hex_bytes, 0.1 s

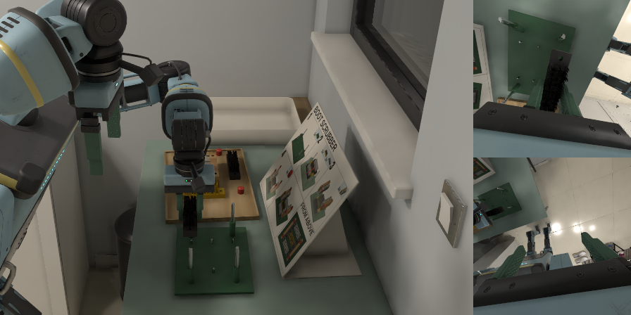R -193 464 844, 0 100 0, -4 0 -100, 110. L -87 820 1178, 1 100 0, -100 1 -6, 31. Base. Camera 960, 1 49 87, 100 -3 0

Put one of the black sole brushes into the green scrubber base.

8008008008008008000007F97F7876800800800D1E800800800
